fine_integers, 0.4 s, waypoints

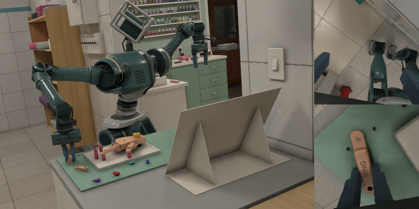R 153 -608 22, 0 0 -100, 77 64 0, 17. L 307 281 278, 0 0 -100, 0 -100 0, 110. Base. Camera 1290 -1471 529, -59 78 -22, 81 58 -11
15318,-60815,2239,-13277,-28459,-18,1745,30714,28082,27812,31411,-9,-7,11000,0,0,0

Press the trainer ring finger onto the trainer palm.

15818,-60266,4536,-12023,-29011,-17,43,30708,28082,27805,31411,-6,-12,11000,-9,-12,-1
